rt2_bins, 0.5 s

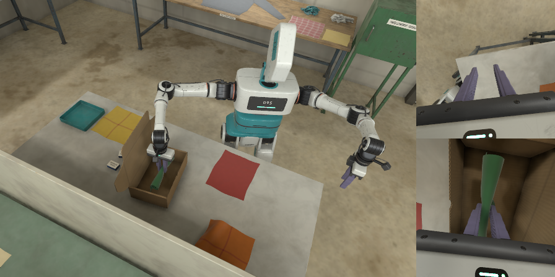R 420 -541 107, 0 0 -100, -28 -96 0, 21. L 571 319 288, 0 0 -100, 90 -44 0, 40. Base. Camera 1248 -383 1327, -65 5 -75, 0 100 7

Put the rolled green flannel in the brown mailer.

0 128 126 113 126 128 127 227 128 128 128 128 128 128 175 128 128 128
